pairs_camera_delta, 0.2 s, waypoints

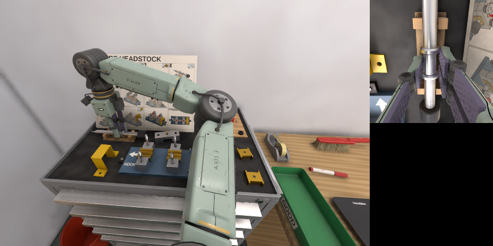R -255 29 542, 0 80 61, 9 -60 79, 20. Base. Camera 1349, 0 -80 -61

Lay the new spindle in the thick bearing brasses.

position x=+0 y=-8 z=-6 grip=-10 | base forward=+0 left=+0 turn_left=+0.0
